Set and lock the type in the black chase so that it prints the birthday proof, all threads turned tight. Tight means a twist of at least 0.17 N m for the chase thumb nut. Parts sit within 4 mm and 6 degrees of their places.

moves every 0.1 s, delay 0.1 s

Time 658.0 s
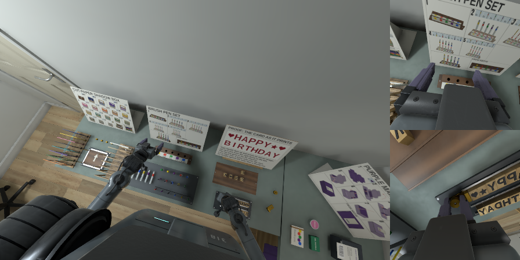C572 R547747210500600500582500443024e570635144 L439697295518574565597500474094e390627182

R499500499500557500500
R499500499500557500500e445497499
R499500499500555499500
R499500499500550500500
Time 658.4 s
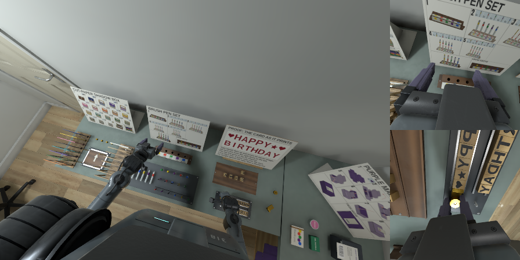C572 R545747210500600500499500400025e544634140 L437696294517574565597500474094e389626181

R499500499499543500500
R500500498499525500500
R499500499500508500500
hold
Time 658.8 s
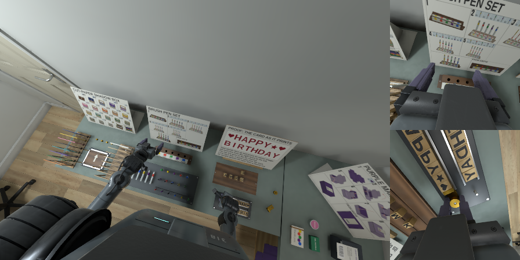C572 R545747210500600500450500413023e526633144 L437697294517574565597500474094e389627181

R499500499499499500490
hold
hold
R499500498500498500510
R499500498500498500507
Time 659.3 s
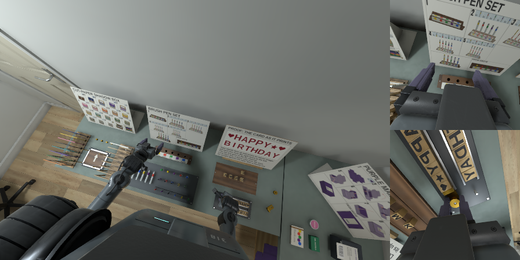C572 R545747210500600500449500414023e525633145 L437697294517574565597500474094e389626181

hold
hold
hold
R500500502500499500500
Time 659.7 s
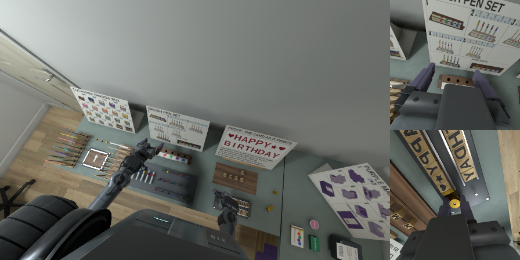C572 R545747209500600500449500414030e525632144 L437697294517574565597500474094e389626181

R500498502
R500488502e503496493
R502479500500498500504
R514482497500494500500
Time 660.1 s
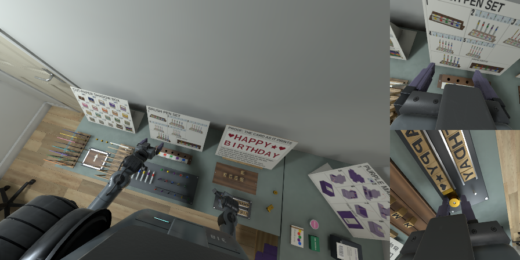C572 R545745209500600500449500414030e526632143 L437697294517574565597500474094e389626181

R529491494500489500500
R546494491500483500500
R557494489500479500500e518504497
R561495488500478500500e521507501
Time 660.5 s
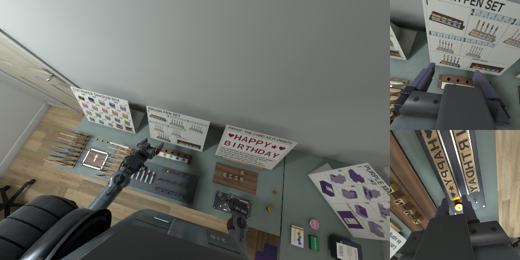C572 R554740208500600500461500408034e530630139 L437697294517574565597500474094e389626181

R562496487500477501500e525510505
R561498486500477501500e531511507
R561500487500477500500e538510507
R561502487500477500500e546507507
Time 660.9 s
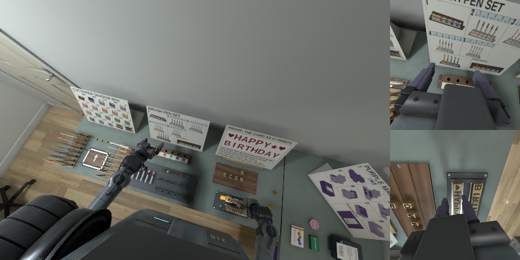C572 R584738201500600500499500400034e542634141 L437696294517574565597500474094e389626181

R561503487500478501500e551503507
R558505488500479501500
R551506489500481500500
R540504491500485500500
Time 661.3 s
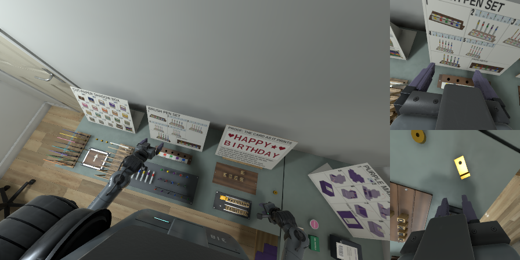C572 R611739196500600500532500405034e563636144 L437697294517574565597500474094e389626181

R528502494500490500500
R514504497500495500500
R503507499
R499507500
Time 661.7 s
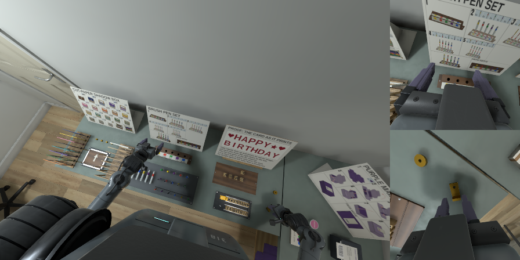C572 R624741193500600500548500412034e575634147 L437697294517574565597500474094e389626181

R499506500
hold
hold
hold
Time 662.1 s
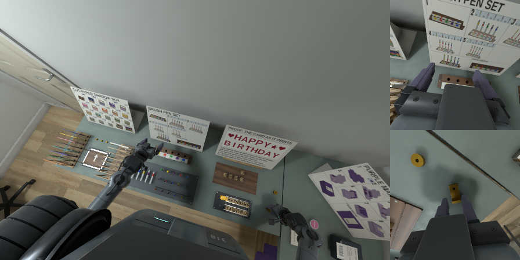C572 R624744193500600500548500412034e575635148 L437697294517574565597500474094e389626181

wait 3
R499500499
hold
R500500500
hold
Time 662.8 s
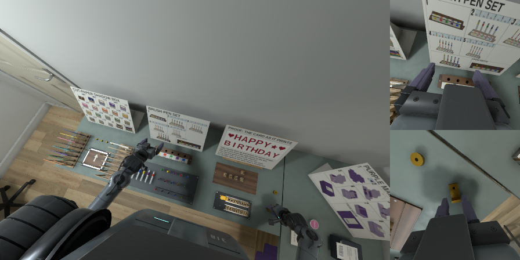C572 R624744193500600500548500412034e575635147 L437697294517574565597500474094e389626181

hold
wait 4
R501501500500499500500
R501503499
R501507499
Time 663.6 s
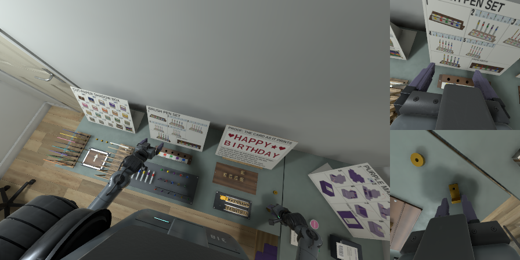C572 R624744193500600500548500412034e575635148 L437697294517574565597500474094e389626181

R500510500
R500510500
R500508500500500500479
R500505500
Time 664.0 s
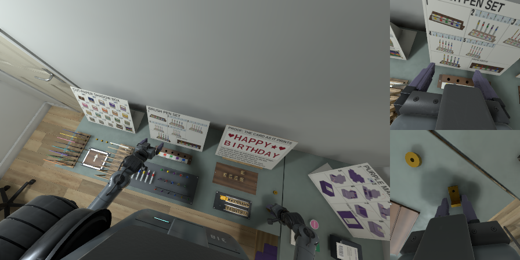C572 R624748192500600500548500412034e576636149 L437697294517574565597500474094e389626181

hold
hold
hold
hold
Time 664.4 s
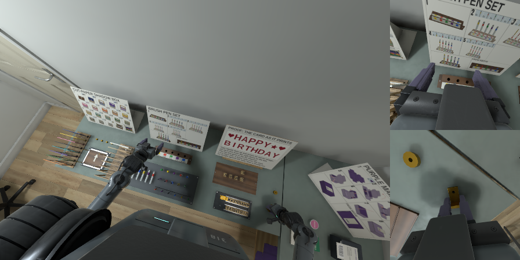C572 R624749192500600500548500412023e576636150 L437697294517574565597500474094e389626181

R500497500
R500487500
R498477500500498500500
R488475500500489500500
R476478501500478500500
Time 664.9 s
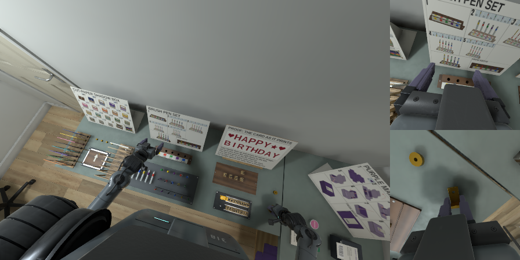C572 R624743193500600500549500413023e575635147 L437697294517574565597500474094e389626181

R462485502500467500500
R453491502500459500500
R449495502500455500500
R449497503500455501500
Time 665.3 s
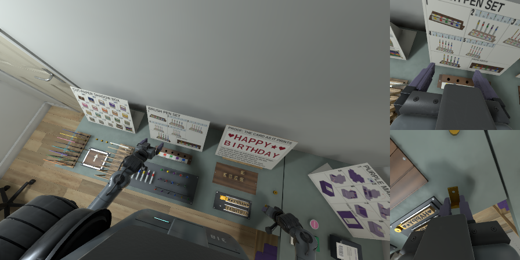C572 R608736193501600500584499446023e574627136 L437697294517574565597500474094e389626181

R449498503500455501500
R449498502500455500500
R449500502500455500500
R449502503500455501500
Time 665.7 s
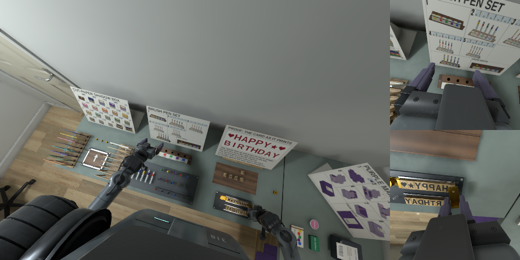C572 R585735194500600500599500512023e580618131 L437697294517574565597500474094e389626181

R449503503500455501500
R449504502500455500500
R452504502500457500500
R457505502500461501500
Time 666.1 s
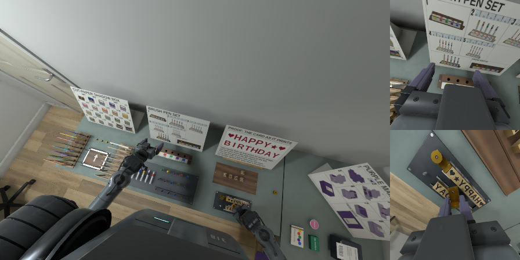C572 R562737195500600500569500573023e589618136 L437697294517574565597500474094e389626181

R466503501500470501500
R476502501500479500500
R488506500500489500500
R496511500
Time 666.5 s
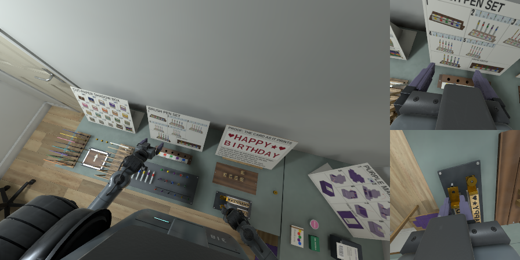C572 R548738196500600500531500595023e592623144 L437697294517574565597500474094e389626181

R499508500
hold
hold
hold
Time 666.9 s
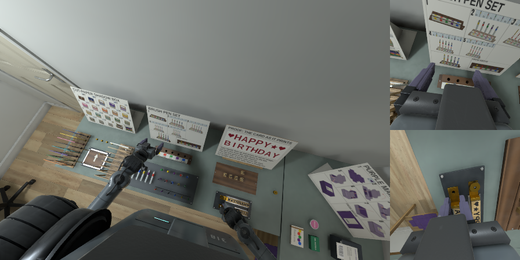C572 R546741196500600500525500597023e591625145 L437697294517574565597500474094e389626181

hold
R501502500
R502504500
R501507500503499499500
R500508500505498499500
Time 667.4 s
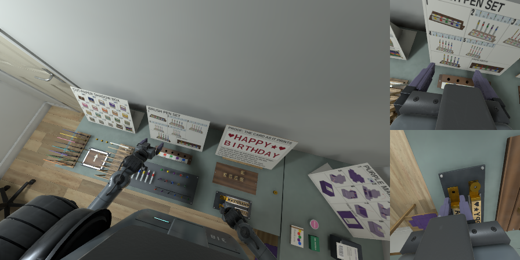C572 R547742196500600500525500597023e590626145 L437697294517574565597500474094e389626181

R500507499504500499500
R500504499501503499500
R500503499499503500500
R500503499497501501500
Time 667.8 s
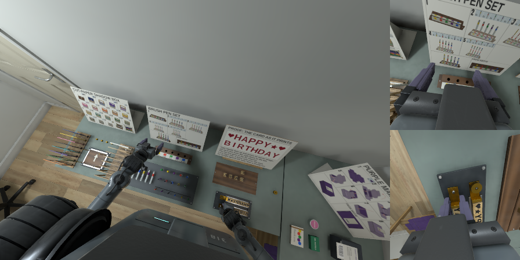C572 R547745195502600505526495596023e590626146 L437697294517574565597500474094e389626181

R500504499496500501500
R500505500497499501500
hold
hold
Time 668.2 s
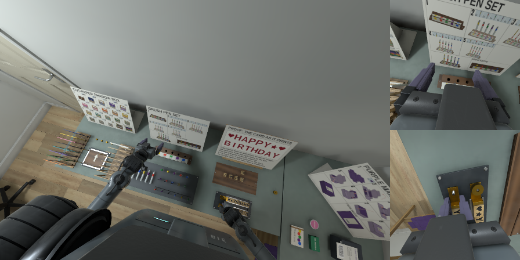C572 R547747196500600501526499597023e589628147 L437697294517574565597500474094e389626181

hold
hold
R500501500500499500510
hold
hold
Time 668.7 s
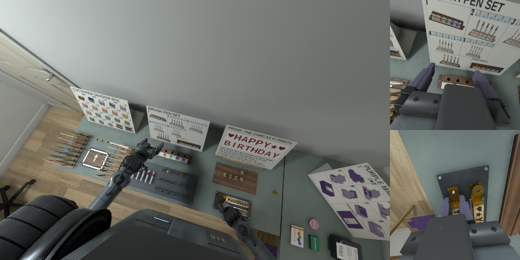C572 R547747196500600500525500597023e589628147 L437697294517574565597500474094e389626181

hold
hold
hold
R500493500
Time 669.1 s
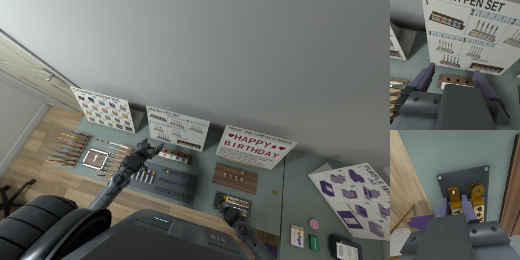C572 R547747196500600500525500597033e589628147 L437697294517574565597500474094e389626181

R500483500
R508481502
R522488505
R538493509500498500500
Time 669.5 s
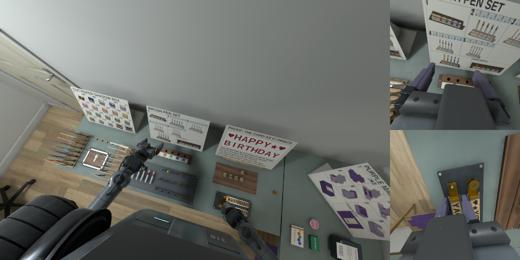C572 R549741196500600500525500597033e592625145 L437697294517574565597500474094e389626181

R551494513500497500500
R559494515500497500500
R561495514499497500500
R561497514499497501500e520489511
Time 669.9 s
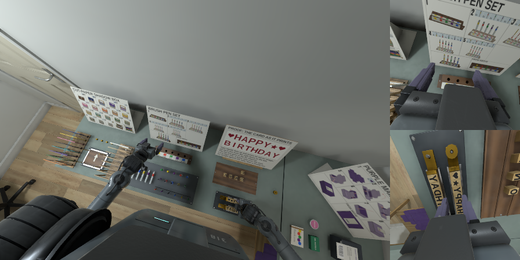C572 R572738202501600500521499598033e601619147 L437697294517574565597500474094e389626181

R561498515500497501500
R561500514500498500500
R561501515500497500500
R561502515500497500500
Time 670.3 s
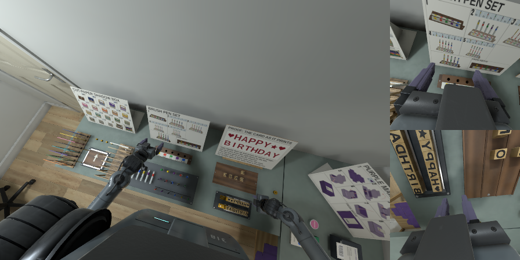C572 R599738208500600500517500599033e609614153 L437697294517574565597500474094e389626181

R561503515500497500500
R558504514500497500500
R554505513500498500500
R546505510500498499500
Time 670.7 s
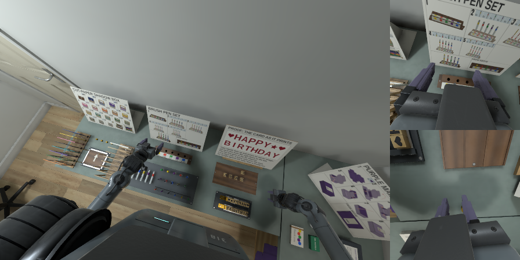C572 R623739214500600500513500599033e614615163 L437697294517574565597500474094e389626181

R534503508
R520503505500499500500
R508505502
R501507500
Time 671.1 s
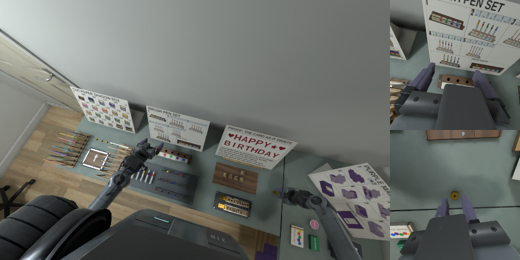C572 R638741218500600500511500599033e615617171 L437697294517574565597500474094e389626181

R499507500
R500505500
hold
hold
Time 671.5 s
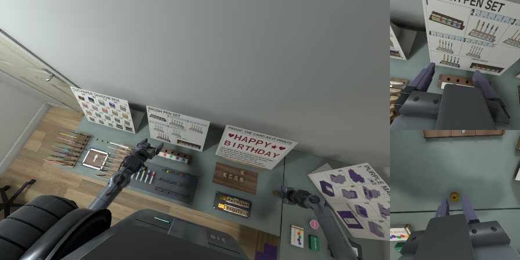C572 R639744218500600500510500599033e614619173 L437697294517574565597500474094e389626181

hold
R501503499500492500500
R501507499500486500500
R500511500500490500500
R499514500
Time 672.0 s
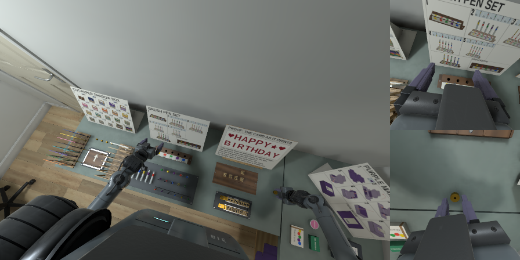C572 R639745217500600500500500600033e614620174 L437697294517574565597500474094e389626181

R499513499
R500509500500500499482
hold
R500501500
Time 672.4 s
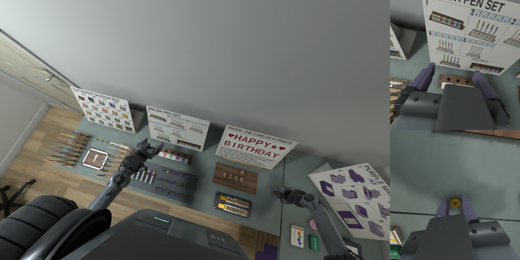C572 R638750217500600500497500600033e612623177 L437697294517574565597500474094e389626181

hold
hold
hold
R500498500
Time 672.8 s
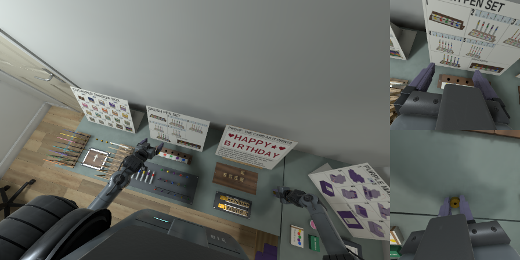C572 R639751217500600500497500600023e612623177 L437697294517574565597500474094e389626181

R500487500
R499477500500498500490
R489475497500490500500
R473478495500479501500
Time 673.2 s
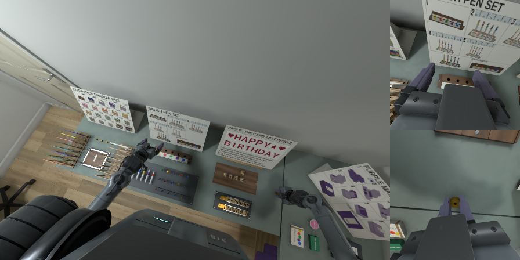C572 R638744217501600500493500600023e615619174 L437697294517574565597500474094e389626181

R457486491499468501500
R448492490500460500500e506485486
R444496489500457500500e503489489
R443496488500456501500e502493494
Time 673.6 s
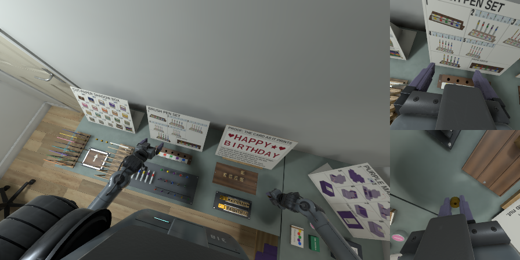C572 R618738213501600500445500583023e619610166 L437697294517574565597500474094e389626181

R444497489500456501500
R443499488500456500500
R443500489500456500500
R444500489500457500500
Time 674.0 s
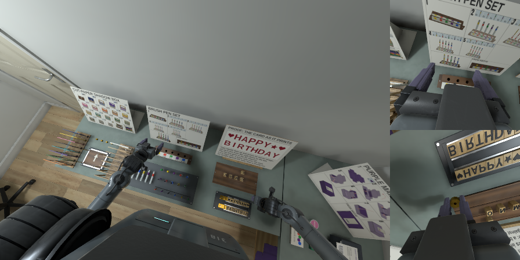C572 R593737208500600500405500530023e619609164 L437697294517574565597500474094e389626181

R444501488500457501500
R444502488500456501500
R443503489500456500500
R444504489500456500500
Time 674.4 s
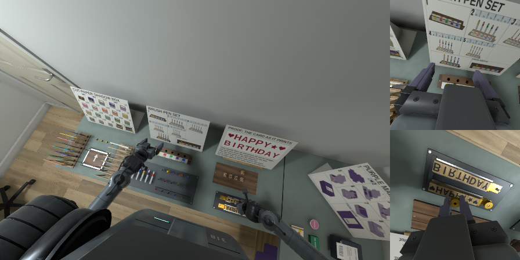C572 R568738203500600500407500464023e616614165 L437697294517574565597500474094e389626181

R447505489500458500500
R453505491500463500500e487522518
R463503493500471500500e492517524
R475501496500480500500e495511523
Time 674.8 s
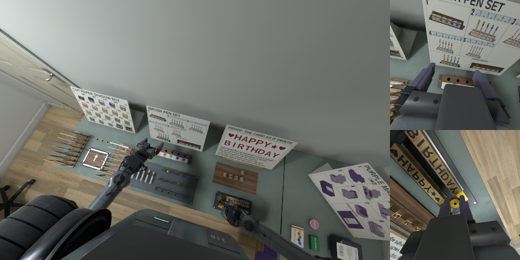C572 R548740199500600500443500418023e611624170 L439697295517574565597500474094e391627182

R488506497500490500500e496507518
R496511498e497506514
R500508499499499501500e499504508
hold
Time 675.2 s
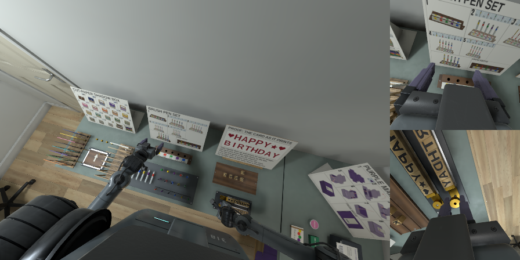C572 R541743197500600500455500411023e607628179 L437697294517574565597500474094e389626181

hold
hold
R500502500
R501504500e499501507
R500506500e499502510
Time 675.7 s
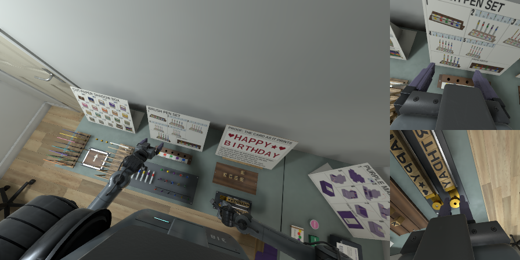C572 R543743198500600500455500411023e609629179 L439697295518574565597500474094e390627182

R500507501e498503508
R500507500e498504507
R500505500e498503507
R500503500
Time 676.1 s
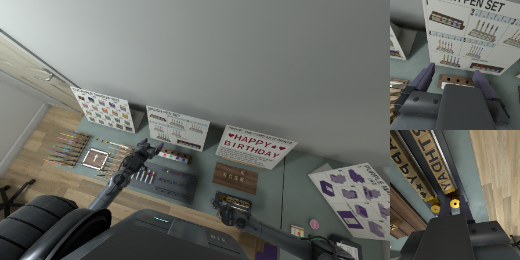C572 R541746197499600500455499411023e606630183 L437697294517574565597500474094e389627181

hold
hold
R500503500500518499500
R500503500501538499500
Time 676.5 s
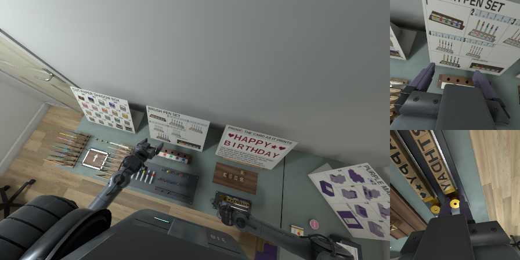C572 R541746197500600500455499411023e606630184 L437697294517574565597500474094e389626181

R500503500501550500500
R500503500500557500500
R500503500500559500500
R500503500500559500500
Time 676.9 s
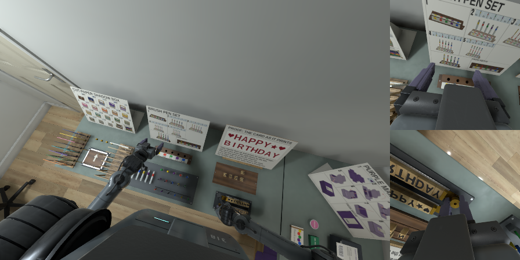C572 R541746197500600500408500461023e604630174 L437697294517574565597500474094e389626181

R500503500500559500500e483501468
R500503500500559500500
R500503500500559500500
R500503500500559500500
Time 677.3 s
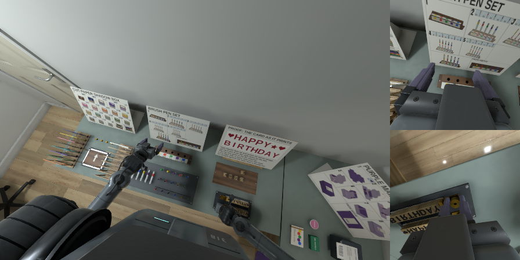C572 R541746197500600500407500537023e597630161 L437697294517574565597500474094e389626181

R500503500500560499500e470500468
R500503500500560499500
R500503499500560500500
R500503499500559500500
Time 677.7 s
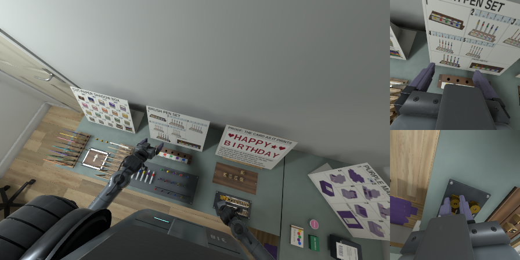C572 R541746197500600500482500598023e586630148 L437697294517574565597500474094e389626181

R500503499500559500500e453499474
R500503499500559500500
R500503499500559500500
R500503499500560500500
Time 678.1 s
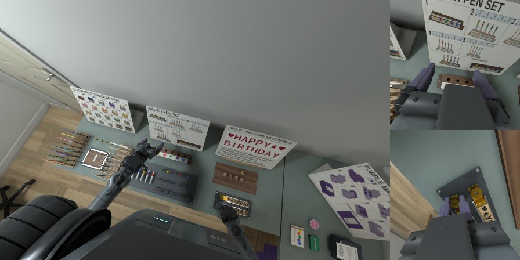C572 R543747198500600500565500576023e568629137 L439697295518574565597500474094e390627182

R500503498500560500500
R499503498500559500500e436496501
R499503498499559500500
R499503498499559500500
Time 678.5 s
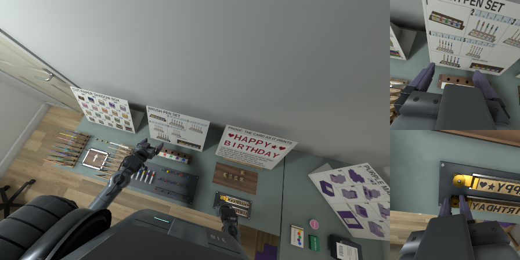C572 R543747198500600501600500496023e542628134 L439697294518574565597500474094e390627182

R499503498499559500500e460497513
R499502498500560500500e480498508
R498502498500559500500e494500503
R498502498499559500500e502501500
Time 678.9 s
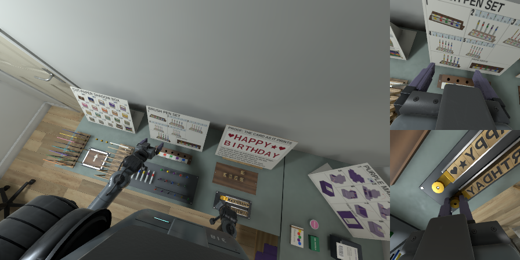C572 R542746197500600501560500420023e523626138 L437697294517574565597500474094e389626181

R498502498499559500500e500501501
R498502498500560500500e499500501
R498502498500560500500e503501500
R498502498499558500500e500501501
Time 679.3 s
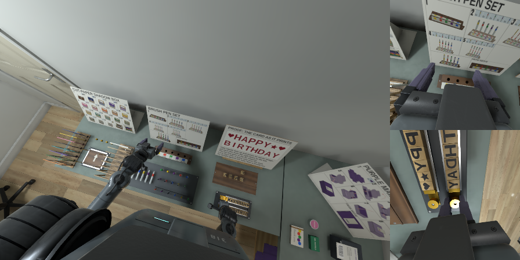C572 R542747197500600501474501403023e522626138 L437696294517574565597500474094e389626181

R498502498500552500500e497501502
R498502498500544500510e499500501
R498502498500526500505e501501501
R499502498500509500500
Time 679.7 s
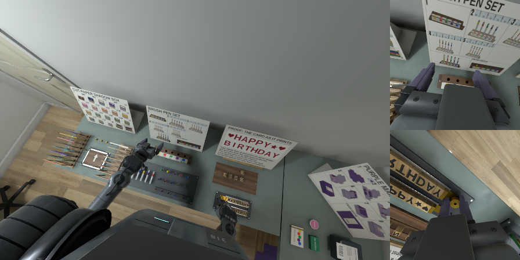C572 R542747197500600500413501450023e522626138 L437696294517574565597500474094e389626181

hold
R499502499
hold
R500499500500497500500
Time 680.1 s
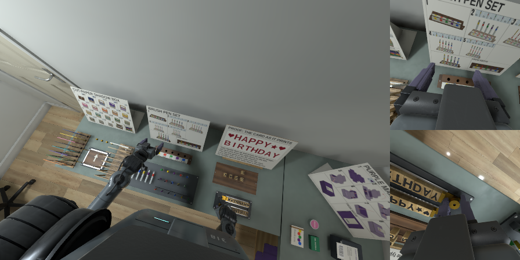C572 R541747197500600500410500457028e522626138 L437696294517574565597500474094e389626181

R500493500500482500500
R501488500500466500500e535497482
R501491499499454500500e550500483
R501497499499447500505e557503489
